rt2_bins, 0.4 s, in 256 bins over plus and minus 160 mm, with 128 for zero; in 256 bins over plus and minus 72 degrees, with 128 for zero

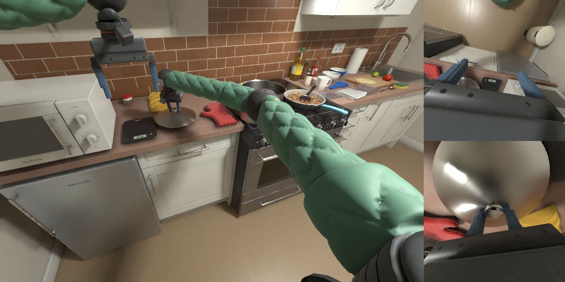R 1075 -153 981, 23 -11 -97, 42 91 -1, 40. L 641 8 1281, 0 0 -100, 0 100 0, 110. Camera 147 -31 1455, 74 -28 -61, -36 -93 0

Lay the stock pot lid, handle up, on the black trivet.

0 129 128 127 128 128 128 102 128 128 128 128 128 128 0
